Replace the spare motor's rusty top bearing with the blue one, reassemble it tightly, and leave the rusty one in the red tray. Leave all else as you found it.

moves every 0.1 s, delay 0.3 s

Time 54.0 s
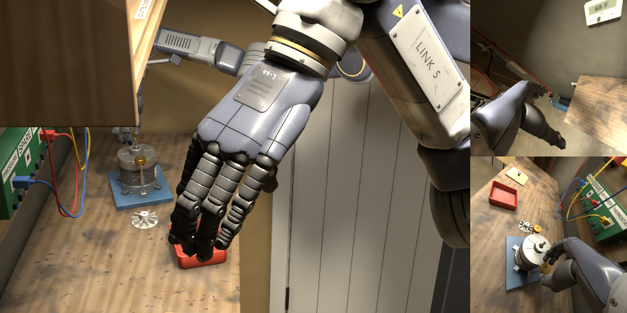C529 R437674595500600501458501409028t516525625i524568625m506568625r490540563l479539557e517636598 L495581374493600506566501575096t515512623i521394624m504394625r487393622l472396602e563592394

R501498499500554501500e528527496
R501498498500554501500
R501499498500554501500t499502500i500499500m500499501
R500499499500554500500t499506500i500495500m500496501
R501498499500554500500e485505487
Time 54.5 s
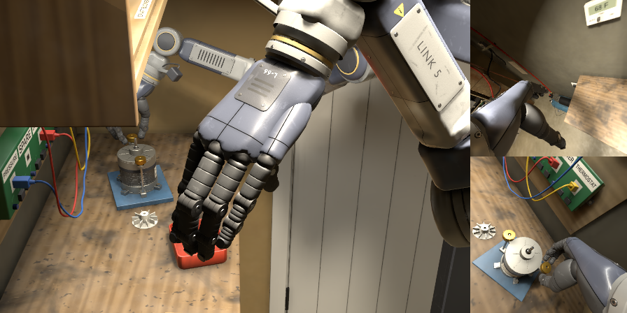C529 R437674595501600501406501466028t516525625i524568625m507569625r490540566l478539560e532650599 L495580375493600505566501575096t515512623i521394624m504394625r487393622l472396602e563592394

R501498499500546500500t500505500i500495500m500494500
R501499500501535500500t500499500i500495500m500494500
R501499501501513500500i500495500m500494499
R501499500500489500500i500495500m500499499
R502500500500468499500i500494500e514498511
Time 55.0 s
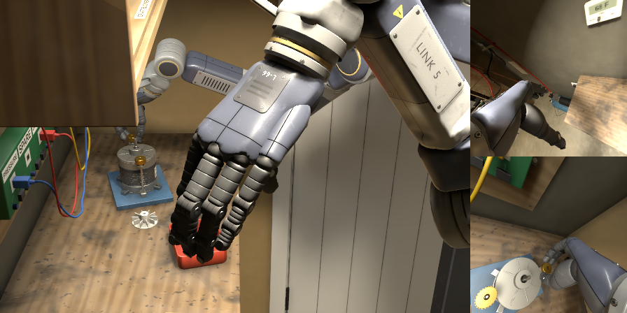C529 R437674595500600499422500562020t514529625i524563625m507564626r490540566l478539560e528655591 L495581374493600506566501575096t515512623i521394624m504394625r487393622l472396602e563592394

R502500499500454499500t501509498i499498499m500496499l500500499
R502499499499448499500t501515496i498495497m499492497r500500497l501500498
R502499500499446500500t502520494i498492496m499489496l501500497
R502499501499445500500t500518495
R501499501500445500500r500500497l501500497
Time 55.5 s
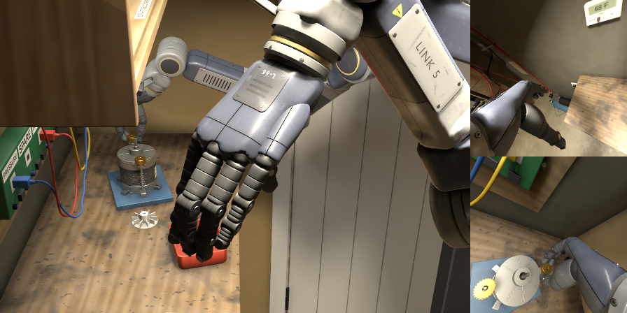C529 R437674595500600500405500533018t515528625i525559626m507563625r490540566l478539560e533655594 L495580375493600505566501575096t515512623i521394624m504394625r487393622l472396602e563592394

R501499501499446501500
R501498501499446501500t498515496i498493498m500491497
R500498500499453500500t499507498i499497499m500496499r499500500
R500498500499465500500t500499500i500501500m500501500r500500502l500500501
R500498500500487500500t500498500i500502500m500502500e487484498
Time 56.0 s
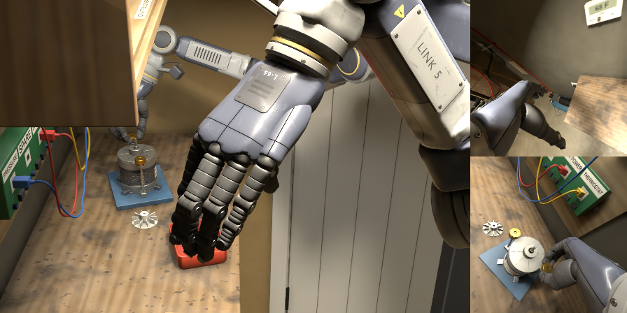C529 R437674595501600500422501438015t517530625i524559625m506561625r491540561l479539556e527645600 L495580374493600506566501575096t515512623i521394624m504394625r487393622l472396602e563592394

R500498500500510500500t499497500i500502500m500503500
R501499500500531500500t499497500i500503500m500504500l500500501
R502499500500546500500t498496500i500506500m500506500r500500501l500500502
R502499499500552501500t498498500i500507500r500500502
R502498498500554501500i500505500l500500502e529527497
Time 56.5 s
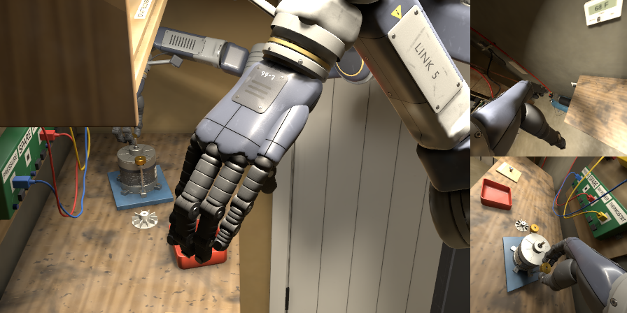C529 R437674595501600500448501415021t518527625i524563625m506564626r491540563l479539556e521638600 L495581374493600506566501575096t515512623i521394624m504394625r487393622l472396602e563592394

R501498498500554501500r499500502
R500498498500554500500t499504500i499498500m500498500l500500501
R500499499500554500500t499507500i499495500m500494500l500500501
R501499499500554500500
R501498499501546500500t500506500i500495500m500494500e481500488
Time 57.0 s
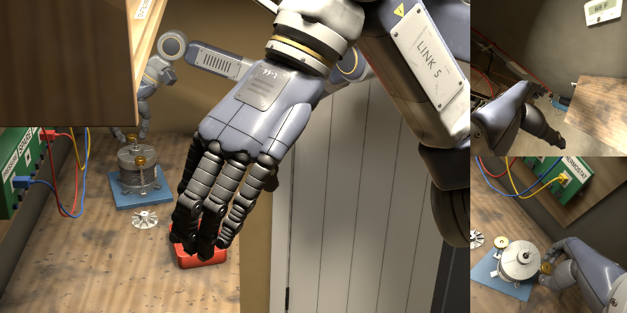C529 R437674595500600500401500485030t516524625i524569625m506569626r491540565l479539559e534651599 L495580374493600505566501575096t515512623i521394624m504394625r487393622l472396602e563592394

R501498500501535500500t501500500i500495500m500494500
R501499501500513500500t501500499i500495500m500499499
R501499500500489500500i500494500
R502500499500468499500i500496500
R503500500500454499500t500509498i500498499m500494499e517496515
